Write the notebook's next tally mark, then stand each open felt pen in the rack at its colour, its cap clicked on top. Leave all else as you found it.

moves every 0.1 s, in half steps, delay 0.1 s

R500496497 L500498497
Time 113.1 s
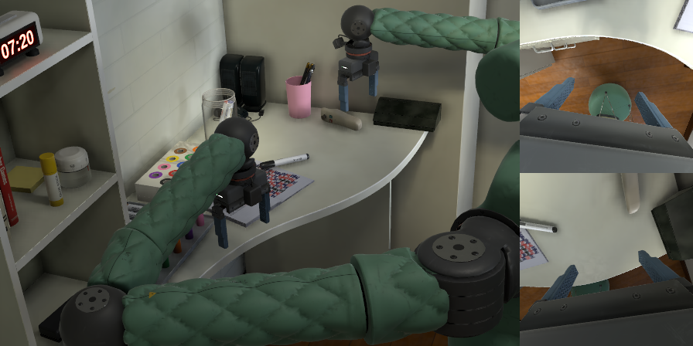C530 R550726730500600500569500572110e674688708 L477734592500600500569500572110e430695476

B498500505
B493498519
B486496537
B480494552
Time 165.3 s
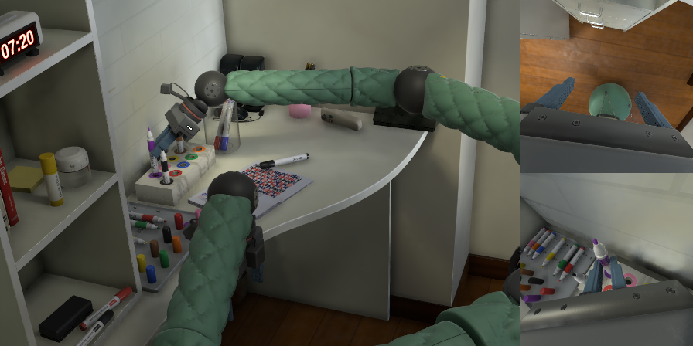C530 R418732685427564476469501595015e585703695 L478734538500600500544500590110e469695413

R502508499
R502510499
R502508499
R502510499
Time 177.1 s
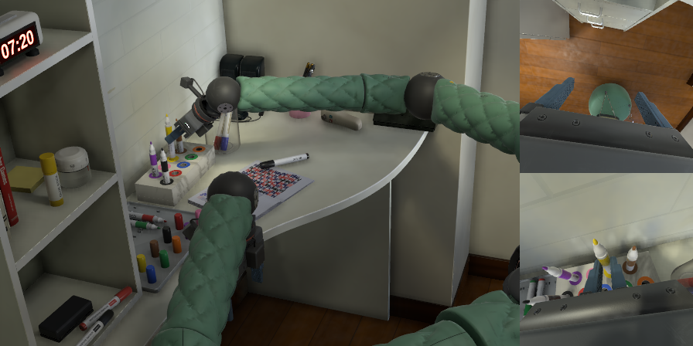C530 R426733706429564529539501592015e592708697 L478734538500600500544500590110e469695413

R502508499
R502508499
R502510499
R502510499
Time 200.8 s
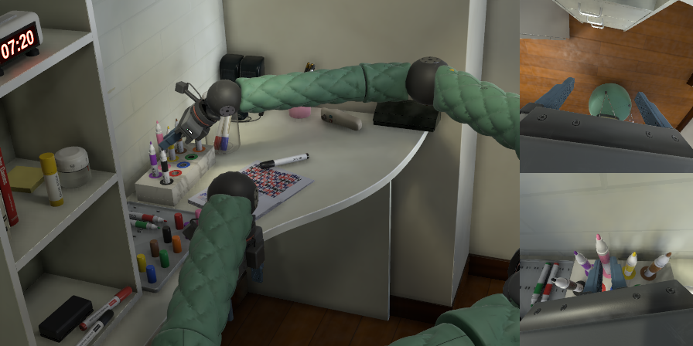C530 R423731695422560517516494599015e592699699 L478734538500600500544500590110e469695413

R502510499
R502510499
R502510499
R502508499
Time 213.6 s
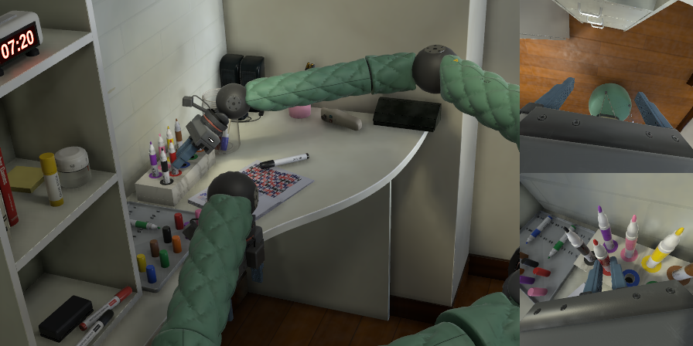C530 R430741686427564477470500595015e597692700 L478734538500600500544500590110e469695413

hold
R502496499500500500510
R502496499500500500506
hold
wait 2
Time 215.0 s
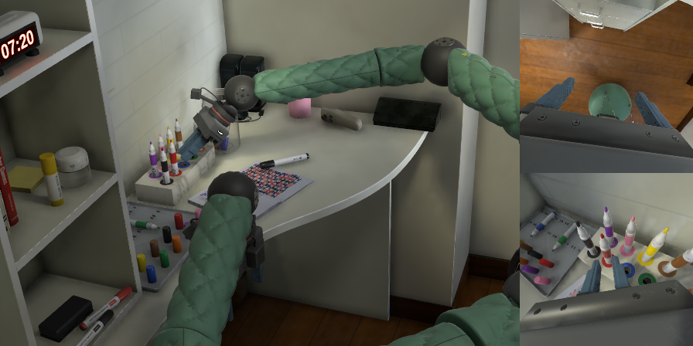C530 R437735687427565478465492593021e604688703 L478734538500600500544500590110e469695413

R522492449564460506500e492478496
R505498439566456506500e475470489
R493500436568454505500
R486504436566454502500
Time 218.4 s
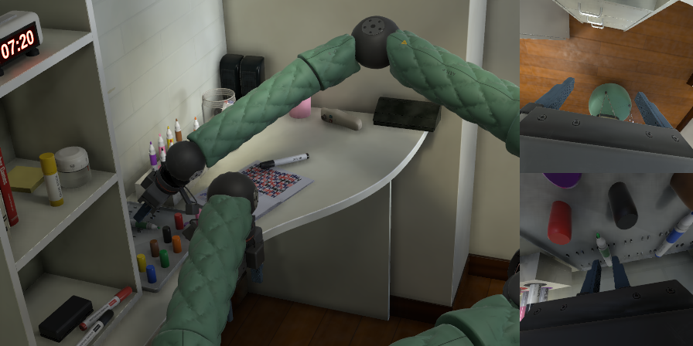C530 R412752643441577524462500408021e557663670 L478734538500600500544500590110e469695413

R486516508e475526483
R492506503
R500500503
hold
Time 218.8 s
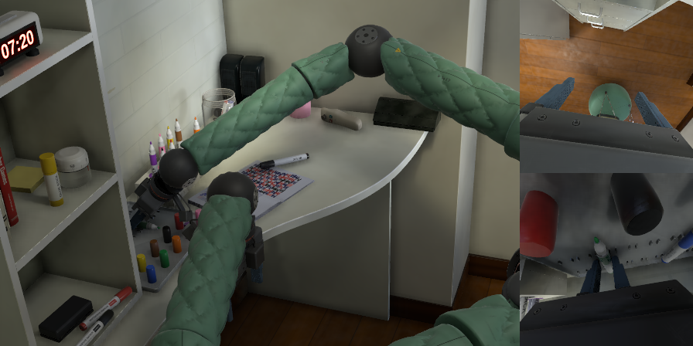C530 R409756644440577524463500407021e554666669 L478734538500600500544500590110e469695414

hold
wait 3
R503496498
hold
hold
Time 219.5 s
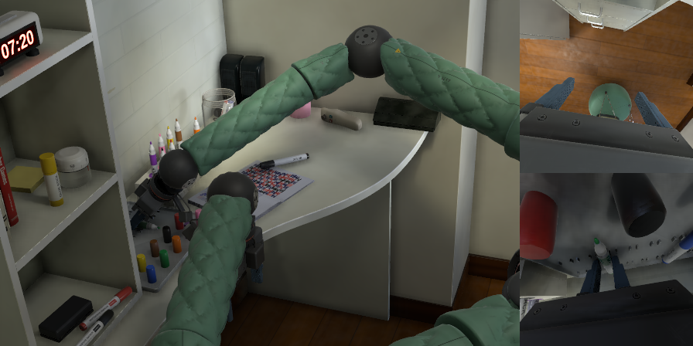C530 R409757644440577524462500407021e554666669 L478734538500600500544500590110e469695414

hold
R503498500500500500479
hold
hold
hold
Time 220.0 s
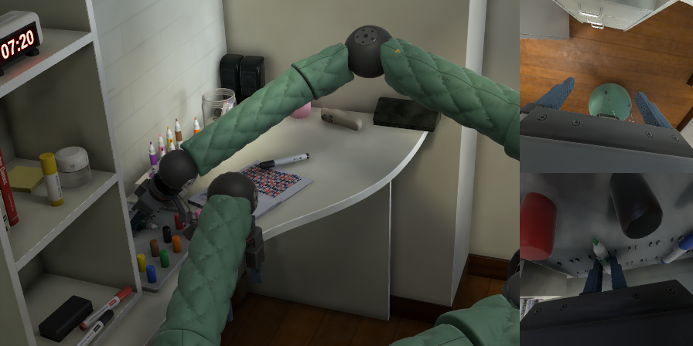C530 R409757644441577524463500407015e554666669 L478734538500600500544500590110e469695414

R503490500
R503480500498502501500
R501460502494510505500
R502436503484522509500
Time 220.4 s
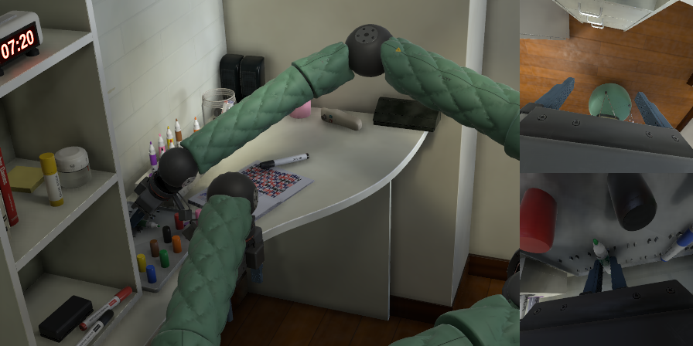C530 R409755644440577524461499408015e554665669 L478734538500600500544500590110e469695414

R505412506472538516500e509488506
R508398511458554521500e515488511
R510398517452562525500e517490513
R514400527447564526500e523494518
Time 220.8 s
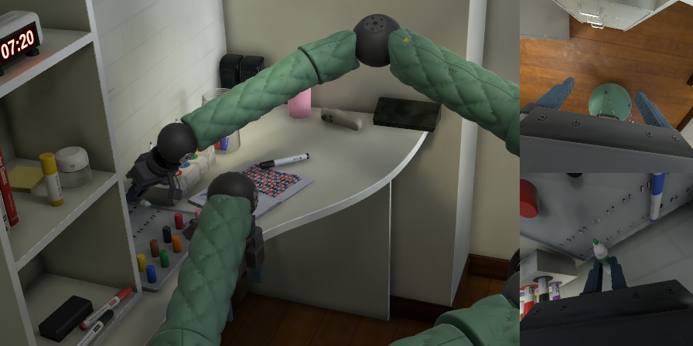C530 R409737646439575525438474426015e558661671 L478734538500600500544500590110e469695414

R519404536448564528500
R523412545447564526500
R528420559446564527500
R535430569446564527500e540512535
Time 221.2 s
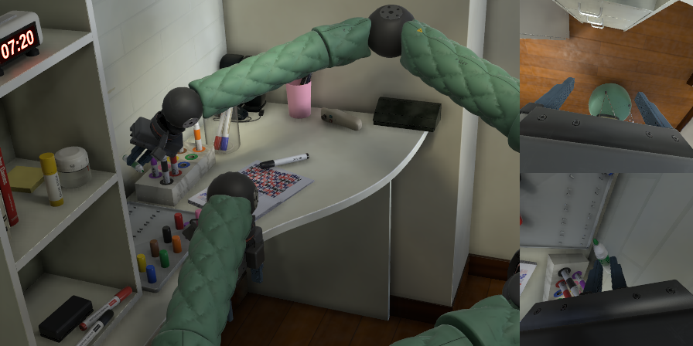C530 R413719653437573526423442476015e566658677 L478734538500600500544500590110e469695414

R539444578447562529500e544514537
R542458581447560529500e544522537
R543474587444562528500e548534539
R546488590444562528500e545542539
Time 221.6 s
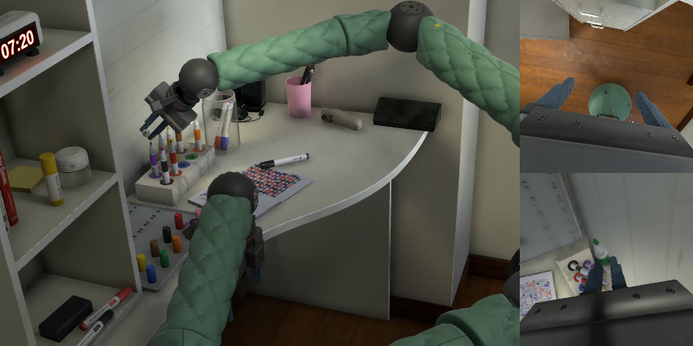C530 R420709669434570527438429534015e578659686 L478734538500600500544500590110e469695413

R546500590444560528500e544548537
R546512590444558528500e543554536
R545524589442560529500e543558533
R543534583442558529500e538558529
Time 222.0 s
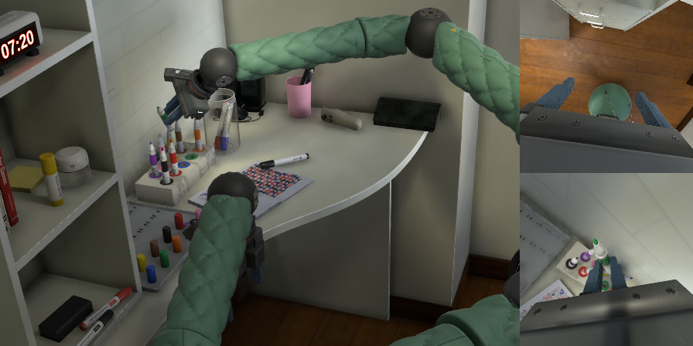C530 R429710688432568528476444579015e591667695 L478734538500600500544500590110e469695413

R541548577441558528500e533564525
R535556569441558528500e527564520
R526566553447552526500
R517566534458542523500
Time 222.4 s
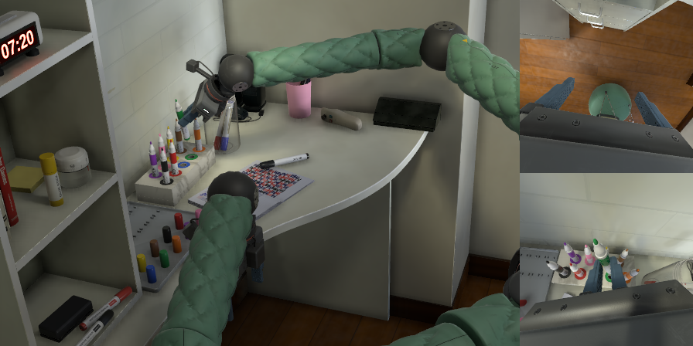C530 R437720703430566528521481596015e601678701 L478734538500600500544500590110e469695413

R510552517473526514500
R506532505487512507500
R502512499497504502500
R502504496498502501500
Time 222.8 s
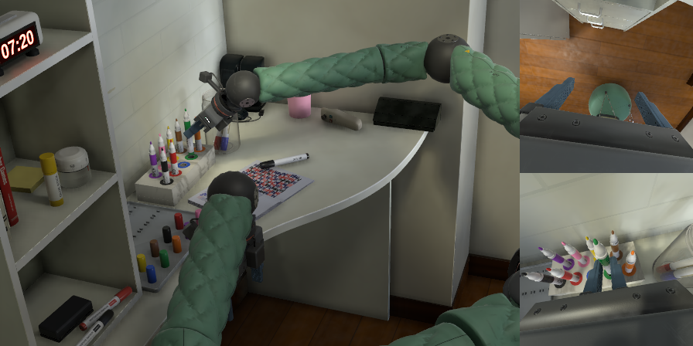C530 R439731707429564529537499593015e604687703 L478734538500600500544500590110e469695413

hold
R502496499
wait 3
R500494497
R499494496
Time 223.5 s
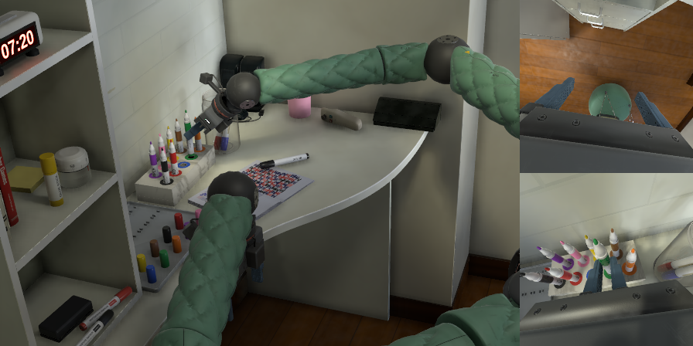C530 R438731707429564529538500593015e604688703 L478734538500600500544500590110e469695413

hold
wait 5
R502498499
R502502499
R502508499499500498500
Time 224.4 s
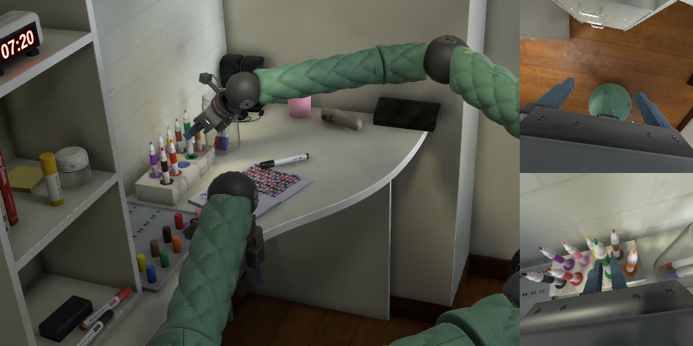C530 R438731707429564529538500593015e604688703 L478734538500600500544500590110e469695413

R502510499
R502508499
R503508498e484502495
R503508498e484502495
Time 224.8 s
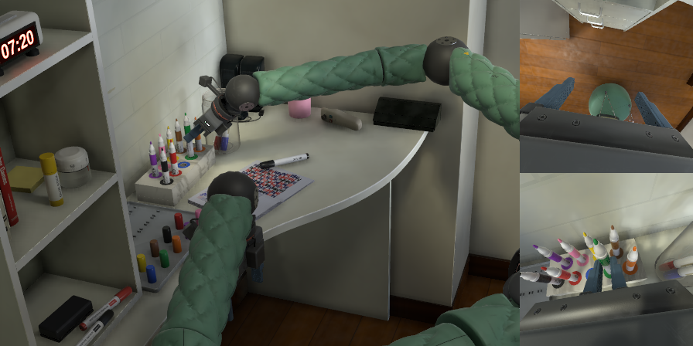C530 R438733707430565529538500593015e603689703 L478734538500600500544500590110e469695413

R502508496
R500508497
R502508499
R502508499
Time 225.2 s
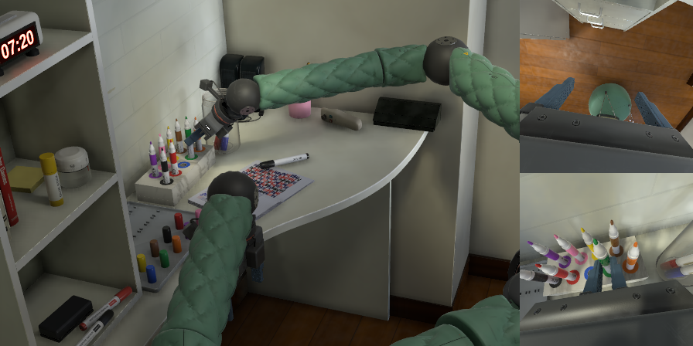C530 R438736707430565529538500593015e603689703 L478734538500600500544500590110e469695413

R502508499
R500508497
R500510497
R502510499
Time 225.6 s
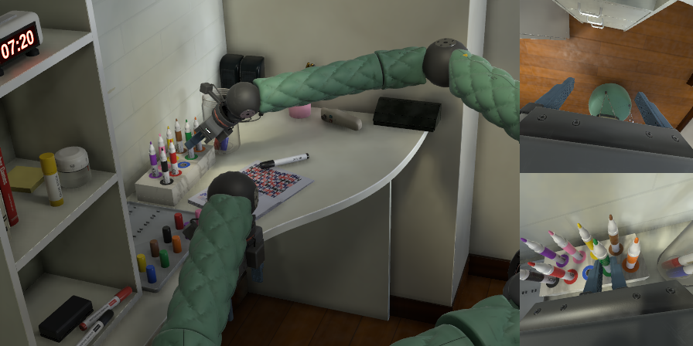C530 R438738707430565529538500593015e603690703 L478734538500600500544500590110e469696413

R503510498
R503506498
R500502497
hold
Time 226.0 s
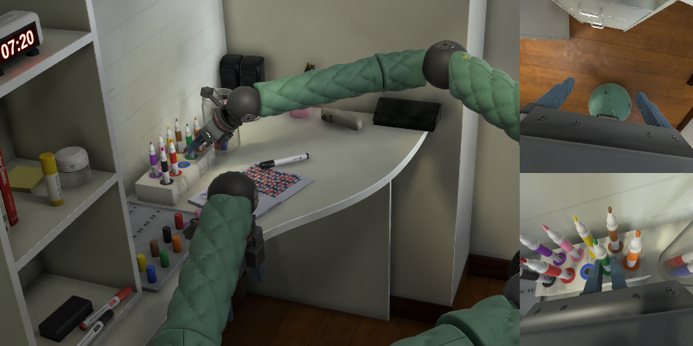C530 R438741707430565529538500593015e603691703 L478734538500600500544500590110e469696413

hold
R502496499500500500510
R502496499500500500506
hold
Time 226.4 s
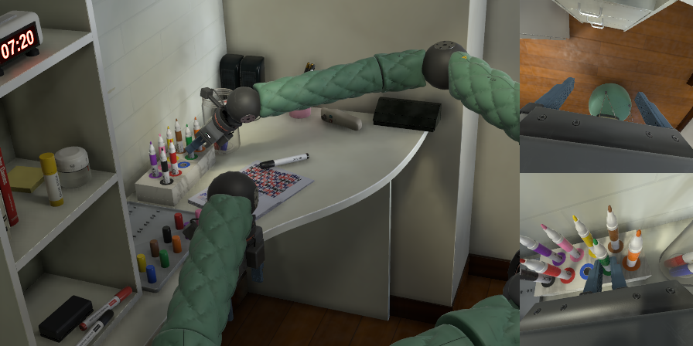C530 R438741707430565529538500593023e603691703 L478734538500600500544500590110e469696414

hold
hold
R508490494
R516482491
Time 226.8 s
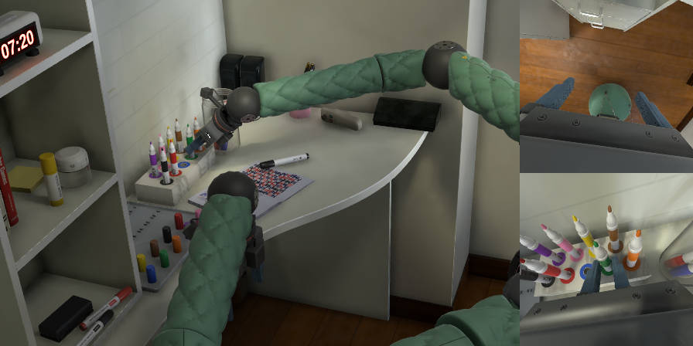C530 R438741707430565529538500593021e603691703 L478734538500600500544500590110e469696413

R523468481506494498500
R528460467514488495500
R520462446528474487500e492468496
R505470425542460479500
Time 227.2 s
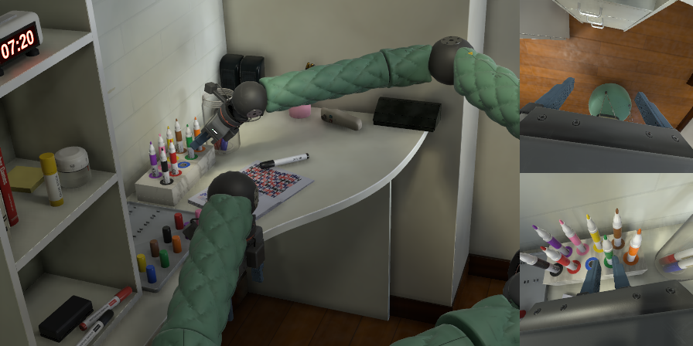C530 R443735702430565529533494594021e607689704 L478734538500600500544500590110e469696413

R488478408553450474500
R478488402556446472500
R475494404554444473500e432460470
R475496404553444471500e431452466
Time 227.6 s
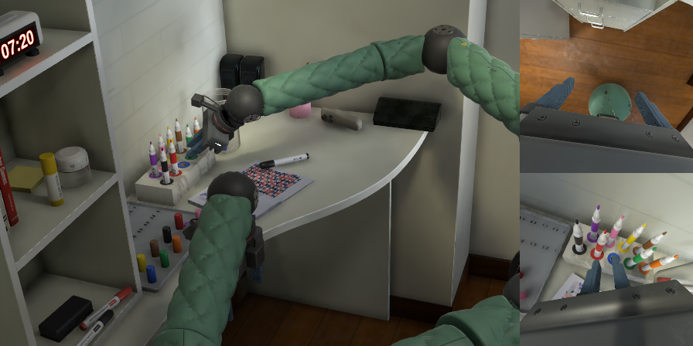C530 R440732684431567528494456590021e601680701 L478734538500600500544500590110e469696413

R472496404554442473500e425454461
R468498402556440472500e421460456
R469500406554442473500e422462453
R468500405554442473500e420460447
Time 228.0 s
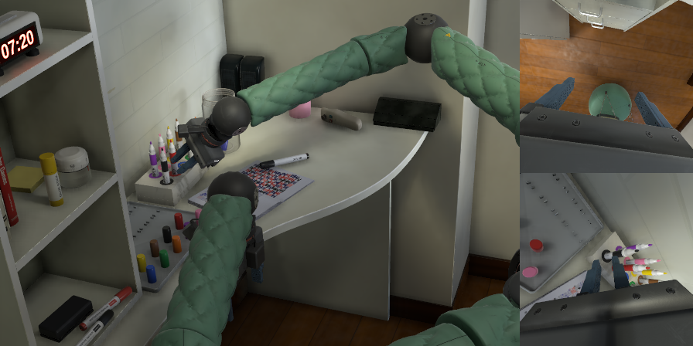C530 R434732665433570527452432556021e589670695 L478734538500600500544500590110e469695414

R466504406554440473500e418460441
R466504406553440474500e417462437
R466504409553440474500e420464434
R465508407553438474500e420468430
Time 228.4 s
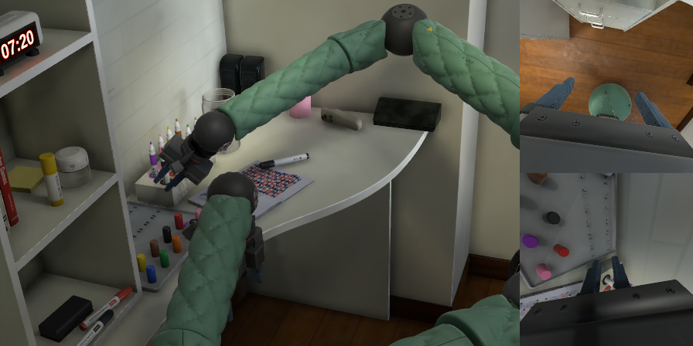C530 R426734645436572527426433502021e575660684 L478734538500600500544500590110e469695413

R463510411550438474500e419474425
R459512413550438474500e418480421
R457516413551438475500e417486417
R455522417551436475500e418494414
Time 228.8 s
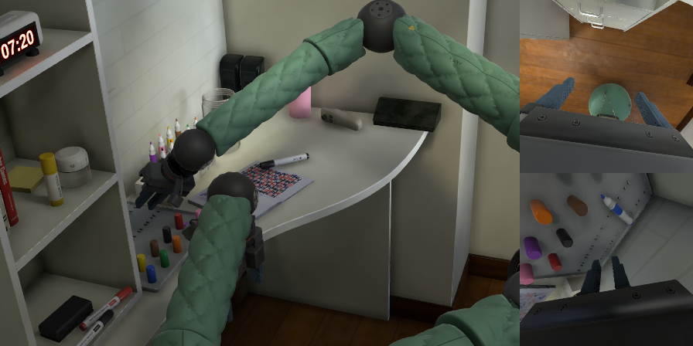C530 R418736627438574525427456448021e560652670 L478734538500600500544500590110e469695413

R454530430547438476500e424508419
R452534444545442477500e429518423
R460532462537452483500
R470524480526466488500
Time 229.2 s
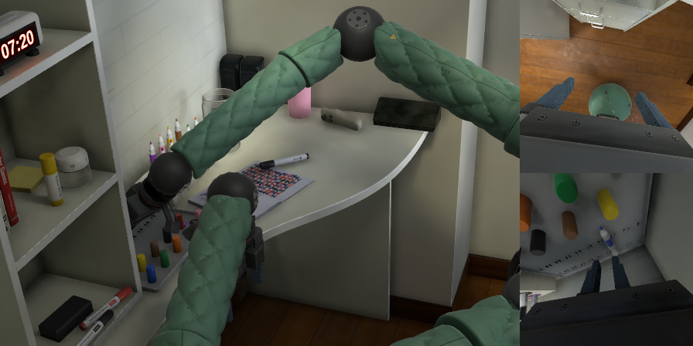C530 R408743613440576525452491413021e547650654 L478734538500600500544500590110e469695414

R486512495513482493500
hold
R503494500
hold
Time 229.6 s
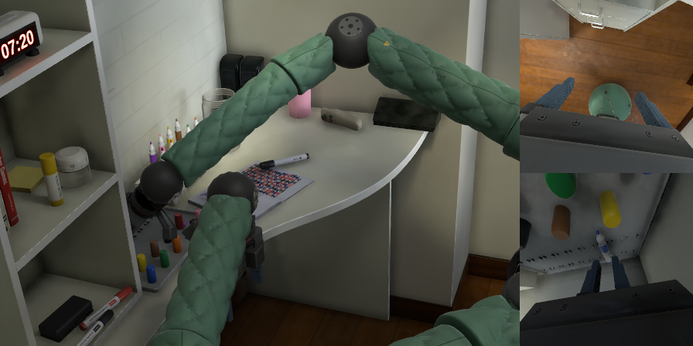C530 R405746612441577524462500407021e542652649 L478734538500600500544500590110e469695414

hold
hold
R504498502
R505498504
hold
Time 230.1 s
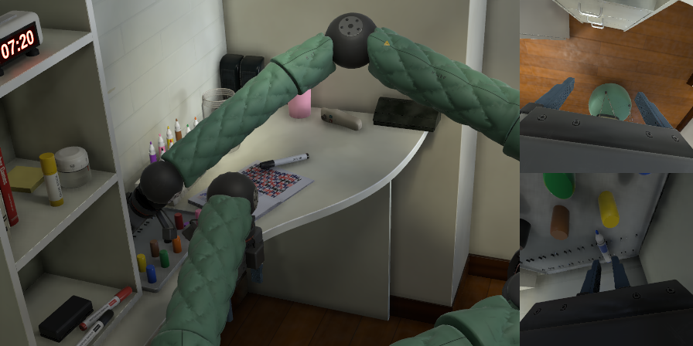C530 R405746611441577524462500407021e542652649 L478734537500600500544500590110e469695414

hold
hold
R497504502
R490514507
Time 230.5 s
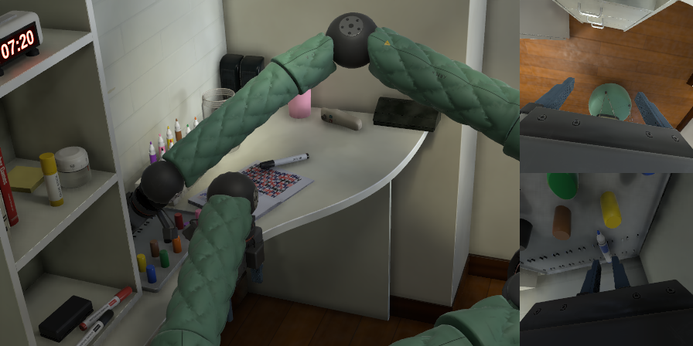C530 R405746612441577524462500407021e543652650 L478734538500600500544500590110e469695414

R481528511e474558494
R473536514e474580502
R473536514e473576497
R478530514501500502500
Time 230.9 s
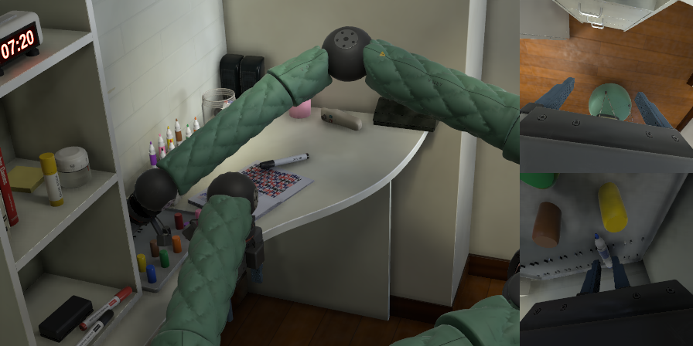C530 R400753614441577524462500407021e540659650 L478734538500600500544500590110e469695414

R487518507
R494508505
hold
R501498502
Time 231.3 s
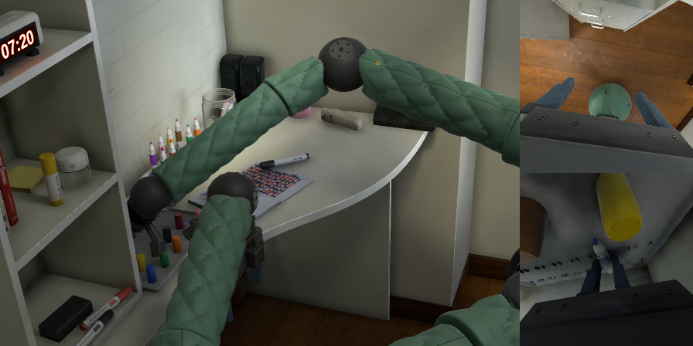C530 R397757615440577524462500407021e538665649 L478734537500600500544500590110e469695414

hold
hold
R503498500500500500479
hold
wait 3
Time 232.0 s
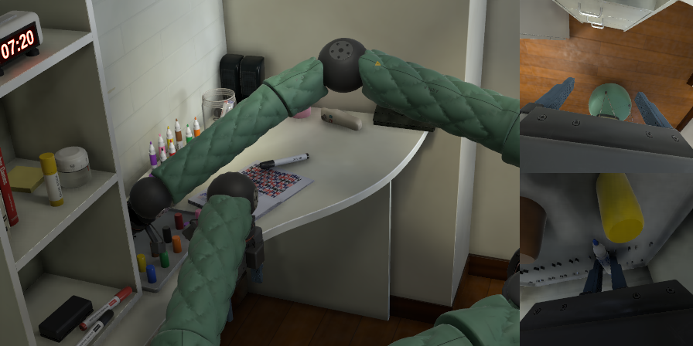C530 R397757615440577524462500407015e538665649 L478734538500600500544500590110e469695414

hold
R503490500
R506480501498502501500
R515464504492510503500
R530450508484522509500
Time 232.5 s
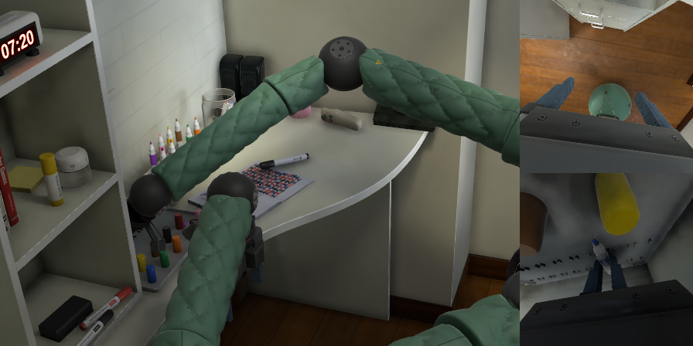C530 R397755615440576524461499408015e538665650 L478734538500600500544500590110e469695414

R549440519472538516500e533486538
R562438534458552521500e548488556
R569442551450560524500e555498566
R566442563447564526500
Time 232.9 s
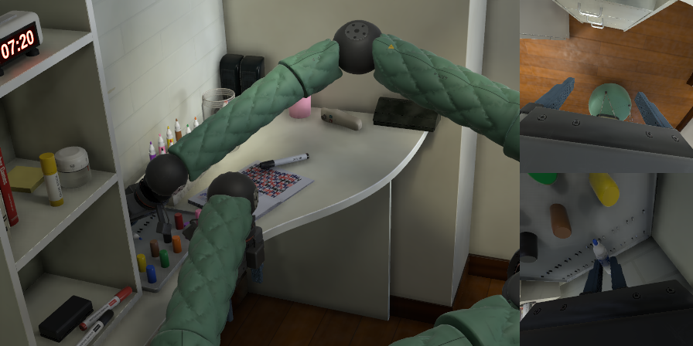C530 R407744620439575525438474426015e547659658 L478734538500600500544500590110e469695414

R560444573447566526500
R556448578447566526500
R553450580446564527500e563526563
R550450582446564527500e565528559
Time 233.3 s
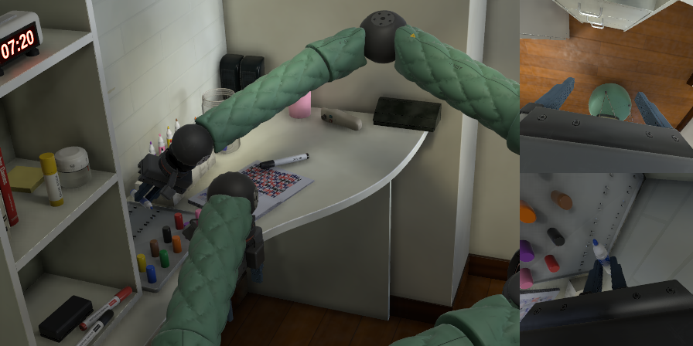C530 R419733635437573526423442476015e562660674 L478734538500600500544500590110e469695414

R547450585446562527500e562532554
R547454589446562527500e563538553
R544458592444562528500e562538549
R541462594444562528500e559542544
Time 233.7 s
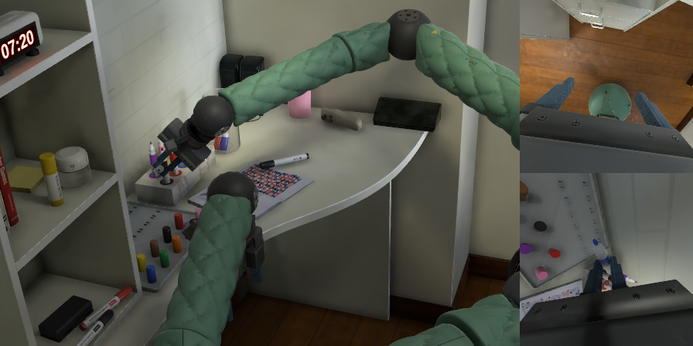C530 R428724653434571527438429534015e577664687 L478734538500600500544500590110e469695413

R535468593444560528500e554542537
R534472599444560528500e552544534
R530482602442560529500e547548530
R524490601442560529500e540548525
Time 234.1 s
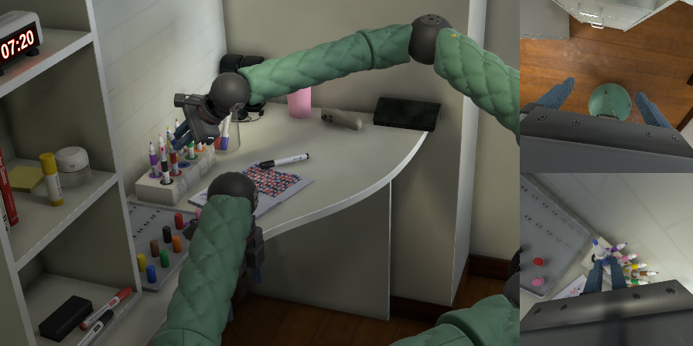C530 R435718672432568527476444579015e592672696 L478734538500600500544500590110e469695413

R513508597442558529500e526556518
R499530587442558529500e504562509
R488548568447552526500e492564503
R482556547458542521500e483558497
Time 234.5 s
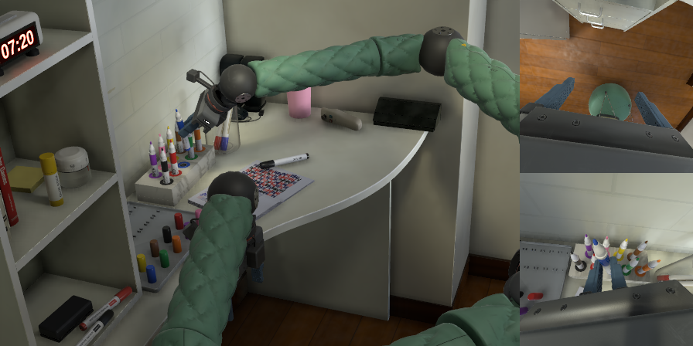C530 R437722691430566528521481596015e600681701 L478734538500600500544500590110e469695413

R486546525473526514500e481542494
R493532507487514509500
R500512500
hold
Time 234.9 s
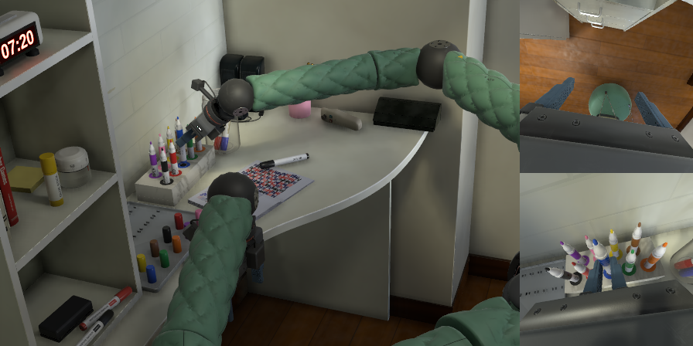C530 R434731697429564529538500592015e599690701 L478734538500600500544500590110e469696414

R503498498
hold
hold
hold
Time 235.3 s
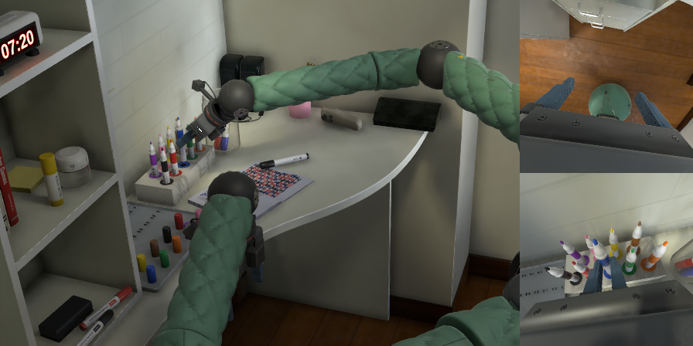C530 R434731697429564529538500592015e599690701 L478734538500600500544500590110e469696414

hold
R500494497
R499494496
hold
hold
